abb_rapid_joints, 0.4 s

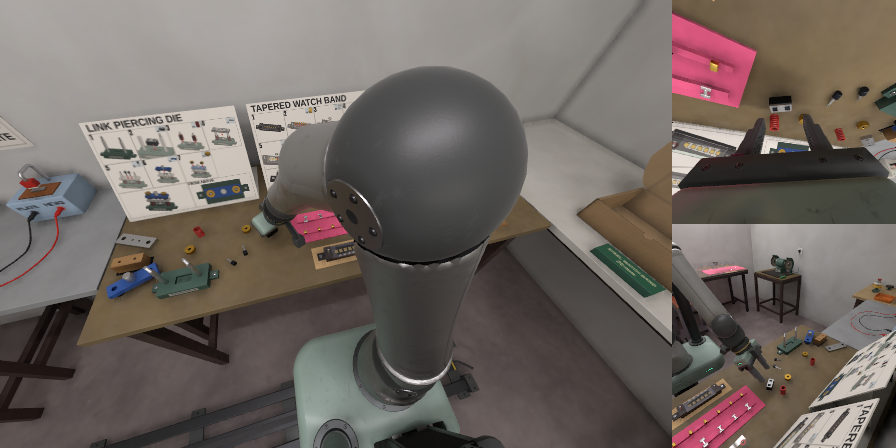R joints -67 8 -41 133 50 12 -53, 443 230 68, 45 31 -84, -56 83 0, 54. Torso joints 380. Base. Camera 6 133 585, 60 -14 -79, -23 -97 0
MoveAbsJ [-67.0,8.4,-41.2,132.9,50.1,11.9,-53.4], vmax, fine, tool0;
g_MoveTo 53.9;
Set_torso [380.0];
Set_base [0.0,0.0,0.0];

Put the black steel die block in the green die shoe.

MoveAbsJ [-60.2,10.4,-34.9,132.5,59.4,11.4,-63.1], vmax, fine, tool0;
Set_base [0.0,0.1,0.0];
